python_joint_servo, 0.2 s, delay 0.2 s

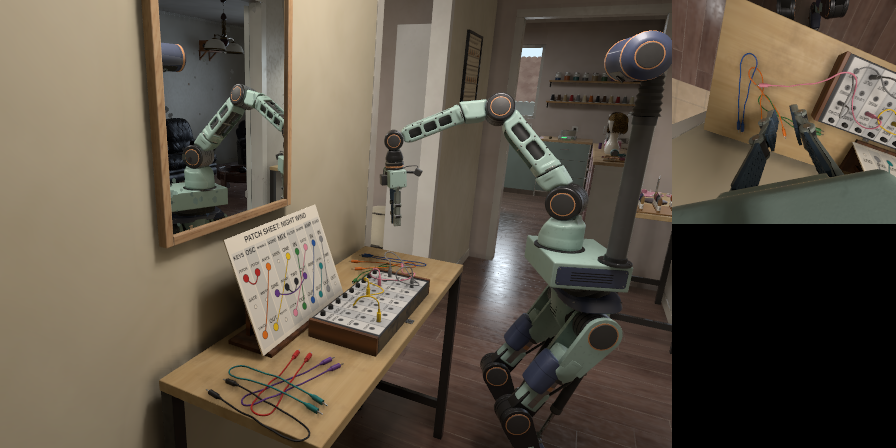R joints 33 37 29 81 -20 71 -14, 549 -143 1009, -9 -2 -100, -23 97 1, 24. Torso joints 360. Base. Camera 622 1502 1450, 8 -96 -28, -99 -9 3
arm.servo_j([0.574, 0.654, 0.500, 1.422, -0.345, 1.241, -0.251])
arm.gripper.move(0.024)
torso.move(0.360)
base.move(0.000, 0.000, 0.000)

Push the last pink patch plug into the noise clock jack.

arm.servo_j([0.486, 0.900, 0.431, 1.152, -0.471, 1.392, -0.392])
